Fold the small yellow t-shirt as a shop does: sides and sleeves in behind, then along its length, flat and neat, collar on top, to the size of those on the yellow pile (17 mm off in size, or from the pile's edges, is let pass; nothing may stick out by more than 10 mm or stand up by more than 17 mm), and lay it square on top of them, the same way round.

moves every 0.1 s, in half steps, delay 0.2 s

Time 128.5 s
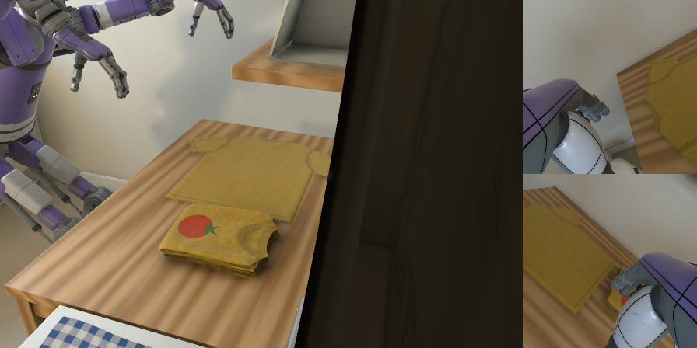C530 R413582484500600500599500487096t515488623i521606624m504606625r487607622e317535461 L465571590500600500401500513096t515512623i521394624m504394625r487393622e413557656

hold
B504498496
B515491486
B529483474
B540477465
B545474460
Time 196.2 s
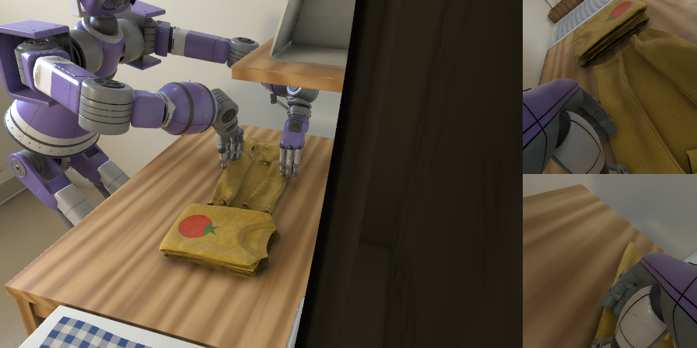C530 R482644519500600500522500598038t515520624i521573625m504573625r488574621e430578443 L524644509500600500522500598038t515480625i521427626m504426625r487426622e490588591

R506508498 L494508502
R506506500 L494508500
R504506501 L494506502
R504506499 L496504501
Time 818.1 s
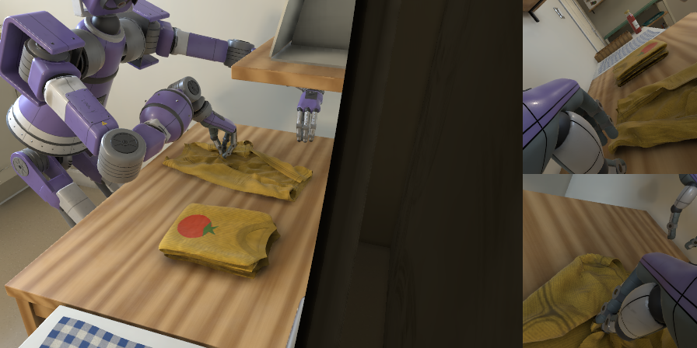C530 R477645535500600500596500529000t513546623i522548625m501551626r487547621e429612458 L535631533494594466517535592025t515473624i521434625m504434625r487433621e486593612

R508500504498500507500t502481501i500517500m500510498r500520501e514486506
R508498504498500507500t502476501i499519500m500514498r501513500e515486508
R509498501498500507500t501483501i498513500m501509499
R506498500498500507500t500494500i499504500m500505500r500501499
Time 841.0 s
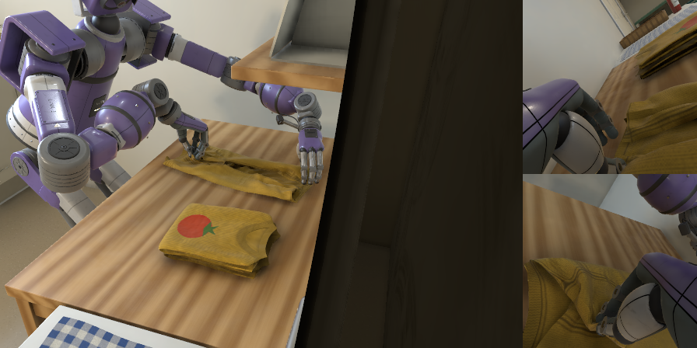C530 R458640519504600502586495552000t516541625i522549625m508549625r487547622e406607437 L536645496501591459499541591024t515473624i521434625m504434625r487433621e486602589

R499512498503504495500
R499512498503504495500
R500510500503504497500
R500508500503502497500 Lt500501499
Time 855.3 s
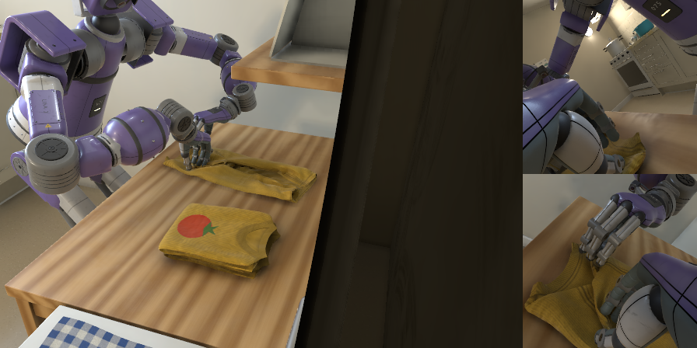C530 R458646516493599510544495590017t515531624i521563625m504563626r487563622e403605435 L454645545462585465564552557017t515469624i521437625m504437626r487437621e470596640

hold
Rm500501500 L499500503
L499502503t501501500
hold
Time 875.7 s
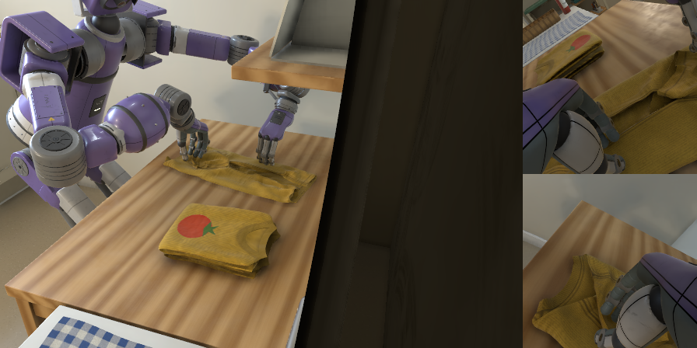C530 R454639520490599505544500590018t515531624i521563625m504563625r487563622e408602436 L506641519490599505543500590017t515469625i521437625m504437626r487437621e490587602

R499514504 L494512502
R500522500 L500520500
R499528498 L500524500
R500524500 L500524500
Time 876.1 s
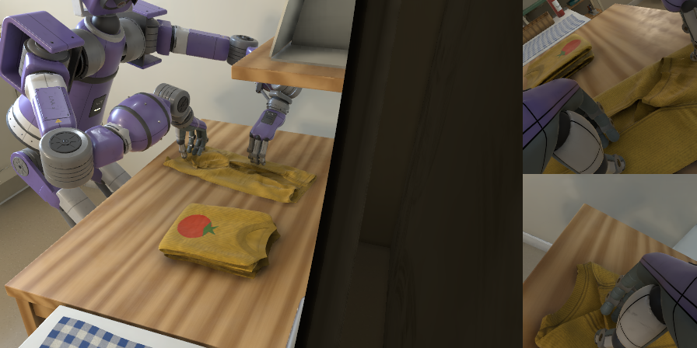C530 R454641523490599505544500590018t515531624i521563625m504563625r487563622e409604437 L503642520490599505544500590017t515469625i521437625m504437626r487437621e489589603

R500516500 L500516500
R500510500 L500510500
R499502498 L500502500
R500488500 L500490500
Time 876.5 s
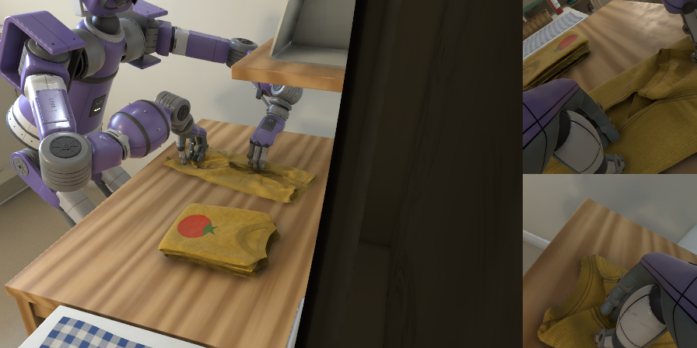C530 R454646523490599505544500590018t515531624i521563625m504563625r487563622e408606437 L503646520490599505544500590017t515469625i521437625m504437625r487437621e489591603

R500476500 L500478500t501500499
R500472500 L500472500e503480503
R500474500 L500472500
R500482500 L500484500
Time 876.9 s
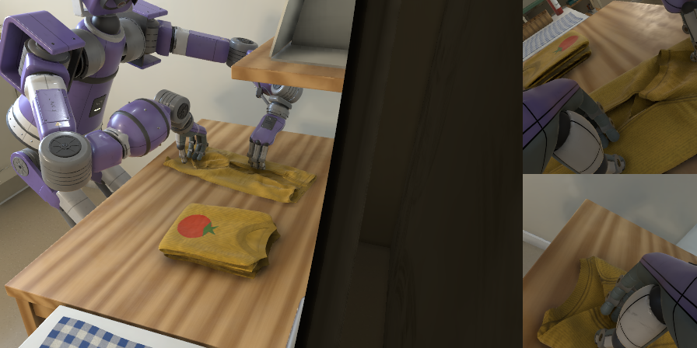C530 R454643523490599505544500590018t515531624i521563625m504563625r487563622e408604437 L503643520490599505544500590017t515469624i521437625m504437626r487437621e489588603

hold
Lt500500501
hold
R501500497
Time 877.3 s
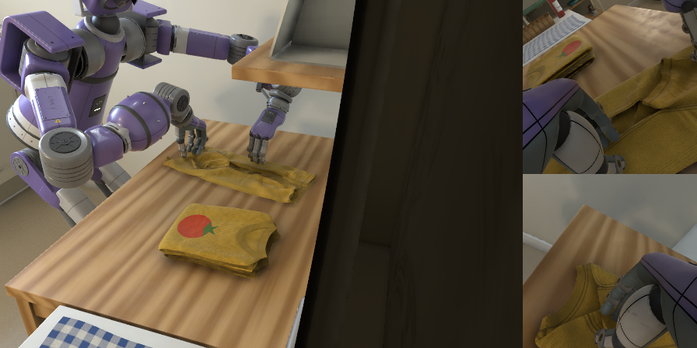C530 R454640523490599505544500590018t515531624i521563625m504563625r487563622e409603437 L503641520490599505544500590017t515469625i521437625m504437626r487437621e489587603

R503500491 L497498505
R508498479 L495496512
R515494462 L492494520
R523492446 L487494525
R529494440 L482494529
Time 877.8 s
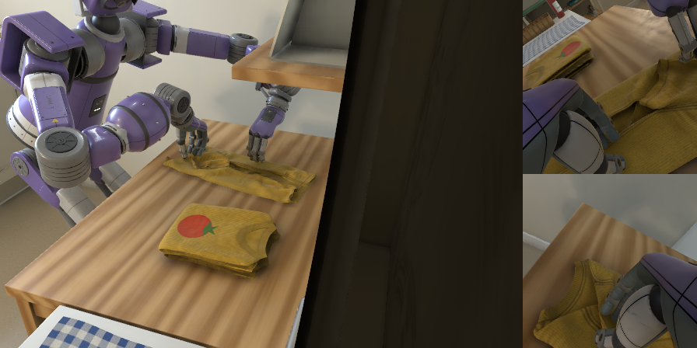C530 R455639518490599505544500590018t515531624i521563625m504563625r487563622e407602435 L502640522490599505544500590017t515469625i521437625m504437626r487437621e489587606

R534494441 L478494530
R537494450 L477496526
R542494459e510488499 L474496523
R548498474e523490505 L467498521
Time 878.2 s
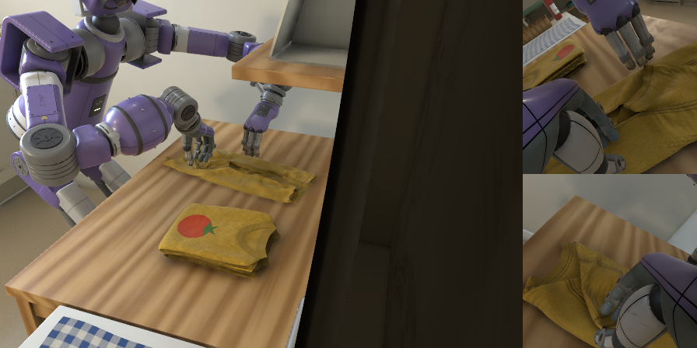C530 R463637506490599505544500590018t515531624i521563625m504563625r487563622e404599433 L498639529490599505544500590017t515469625i521437625m504437626r487437621e487586614

R556502484 L458500520
R561504489 L452502520
R567504491 L444502522e488492533
R569504493 L438502524
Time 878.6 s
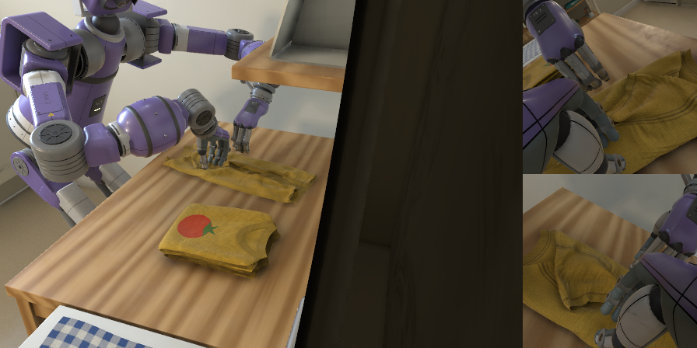C530 R474638502490599505544500590018t515531624i521563625m504563625r487563622e410598436 L489638533490599505544500590017t515469625i521437625m504437626r487437621e484586621

R570506494 L438502522
R563508494 L445502520
R553508496 L453502517
R539508498 L464504514
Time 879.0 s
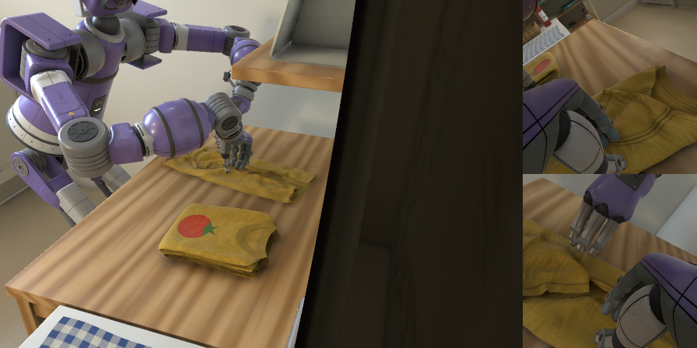C530 R489639500490599505544500590018t515531624i521563625m504563625r487563622e421599442 L476639538491599505544500590017t515469625i521437625m504437626r487437621e481585628

R525510498 L476506510
R510514499 L489510504
R502518499 L496516501
R500522500 L500522500
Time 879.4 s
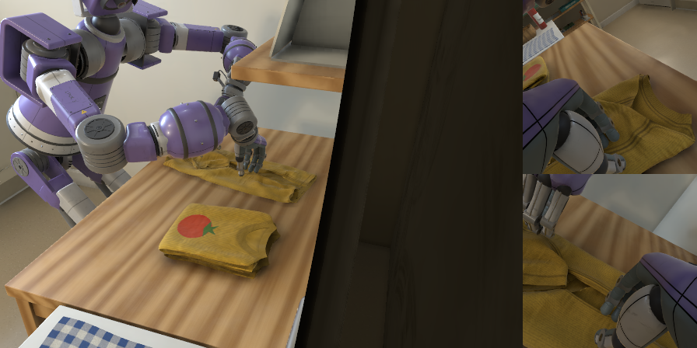C530 R495641500490599505544500590018t515531624i521563625m504563625r487563622e425599446 L470640540490599505544500590017t515469625i521437625m504437626r487437621e480586631

R500522500 L500524500
R500518500 L500522500
R500514500e500498500 L500516500
L500508500
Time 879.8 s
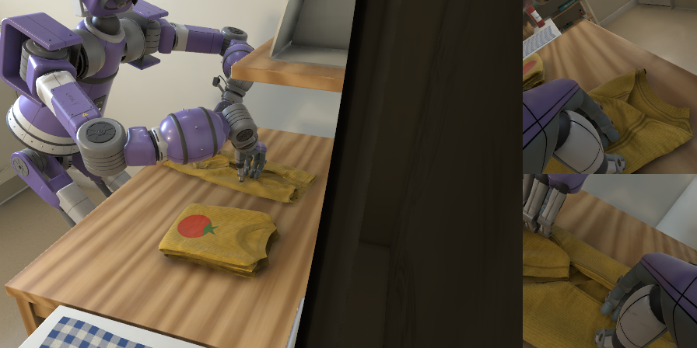C530 R495646500490599505544500590018t515531624i521563625m504563625r487563622e424602446 L470645540490599505544500590017t515469625i521437625m504437626r487437621e479588630

R500500500
R500490500 L500490500
R500478500 L500476500
R500472500 L500470500e503482501
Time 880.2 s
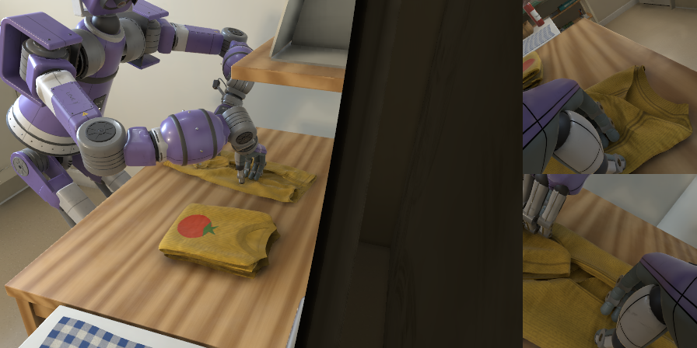C530 R495646500490599505544500590018t515531624i521563625m504563625r487563622e424601446 L470645540490599505544500590017t515469625i521437625m504437626r487437621e479588630

R503474497 L499472496
R521484487 L493482485
R538494475 L485494473
R549498470 L481500466
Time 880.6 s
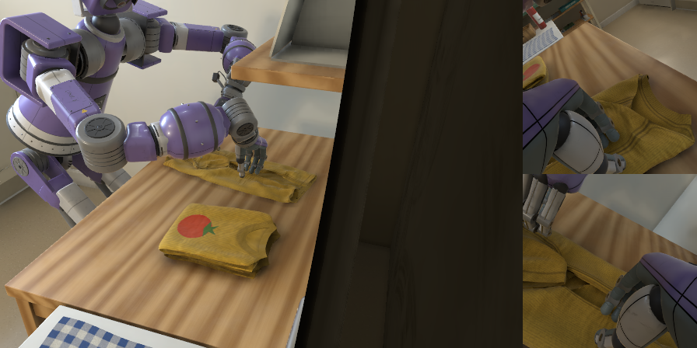C530 R497641499490599505544500590018t515531624i521563625m504563625r487563622e426598446 L470640539490599505544500590017t515469625i521437625m504437626r487437621e480585629

R545502471 L481500468
R526506483 L489506480
R511512494 L496514493
R502520499 L500522500
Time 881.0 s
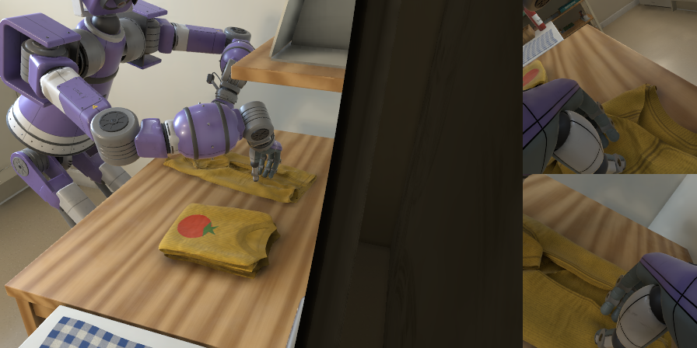C530 R506641493490599505544500590018t515531624i521563625m504563625r487563622e431597451 L466640532490599505544500590017t515469625i521437625m504437626r487437621e483586624

R501524502 L501524502
R500522500 L500522500
R500516500 L500518500
hold
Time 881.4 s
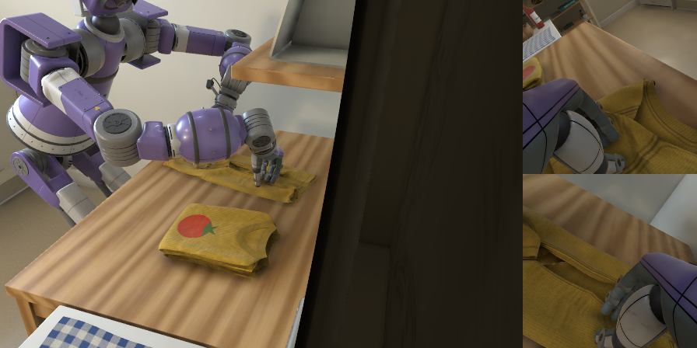C530 R506646493490599505544500590018t515531624i521563625m504563625r487563622e431599453 L466645532490599505544500590017t515469625i521437625m504437626r487437621e483589624

L500500500
R500490500 L500488500
R499478498 L500478500e503484501
R499472498 L500470500e503480503
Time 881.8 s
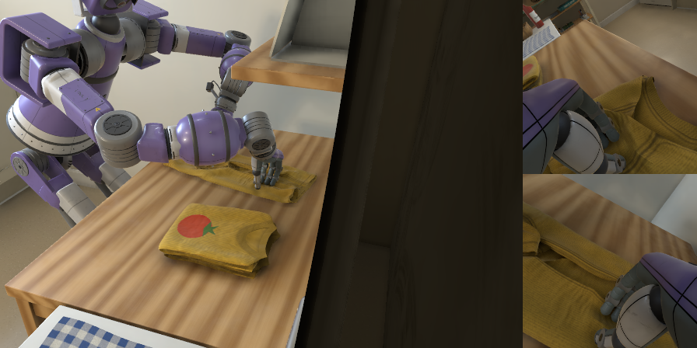C530 R506646493490599505544500590018t515531624i521563625m504563625r487563622e431599453 L466645532490599505544500590017t515469625i521437625m504437625r487437621e483589624

R502474499 L502472499
R511484496 L513482494
R524494490 L526494490
R536500482 L539500485
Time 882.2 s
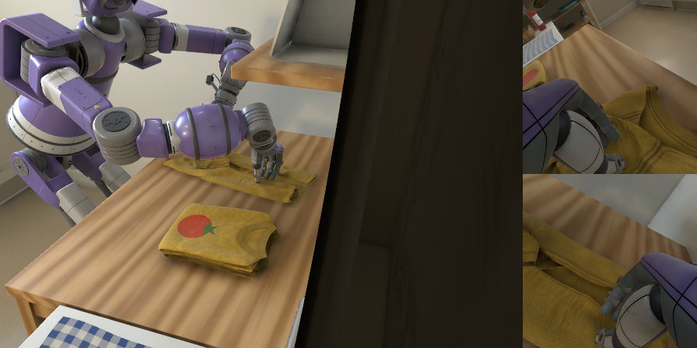C530 R507641493490599505544500590018t515531624i521563625m504563625r487563622e432597452 L467640532490599505544500590017t515469625i521437625m504437626r487437621e483586623

R544500480 L548502480
R538500481 L543500484
R529500485 L532500488
R516506491 L517506493
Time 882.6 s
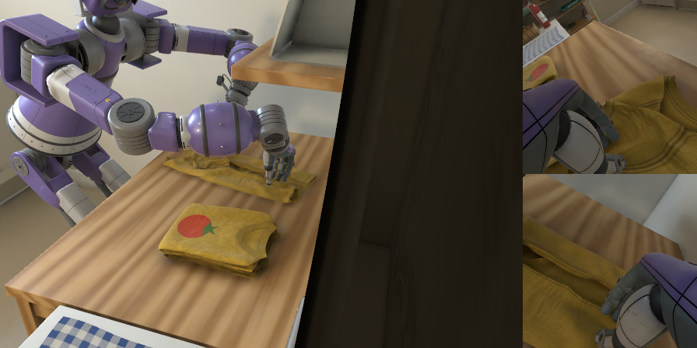C530 R515641489490599505544500590018t515531624i521563625m504563625r487563622e439593460 L476640528490599505544500590017t515469625i521437625m504437626r487437621e485587619

R506512498 L506514498
R500520500 L500522500
R500524500 L500526500e499504498
R500522500 L500524500
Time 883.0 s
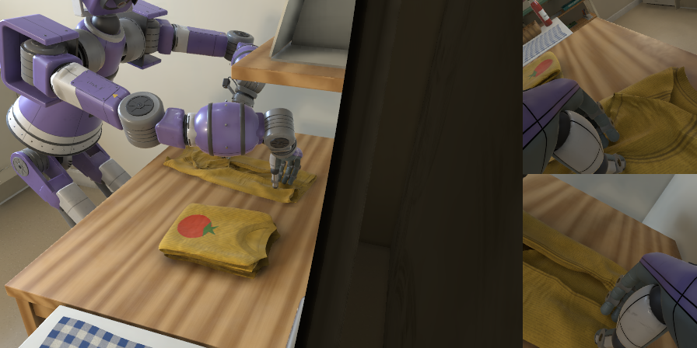C530 R517643488490599505544500590018t515531624i521563625m504563625r487563622e441593463 L479642528490599505544500590017t515469625i521437625m504437626r487437621e485588618

R500516500 L500516500
R500508500
hold
R500490500 L500490500
